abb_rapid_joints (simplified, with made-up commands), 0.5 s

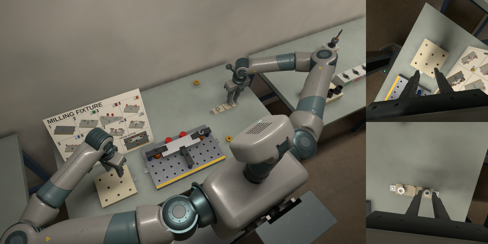R joints 105 62 -122 113 -91 70 54, 527 -384 39, 0 0 -100, -8 -100 0, 33. L joints 85 72 -75 137 97 -98 10, 405 349 158, 0 0 -100, 82 58 0, 48. Torso joints 705. Base. Camera -58 341 1136, 45 -31 -83, -51 -86 4
T_ROB_R: MoveAbsJ [105.4,61.7,-122.2,113.2,-90.7,70.1,54.5], v10, fine, tool0;
T_ROB_R: g_MoveTo 32.9;
T_ROB_L: MoveAbsJ [84.9,71.9,-74.5,136.8,96.7,-98.3,10.2], v10, fine, tool0;
T_ROB_L: g_MoveTo 48.2;
Set_torso [705.4];
Set_base [0.0,0.0,0.0];

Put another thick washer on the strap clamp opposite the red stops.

T_ROB_R: MoveAbsJ [103.7,61.4,-122.4,112.7,-92.0,68.8,54.6], v30, fine, tool0;
Set_base [0.0,-0.1,0.0];
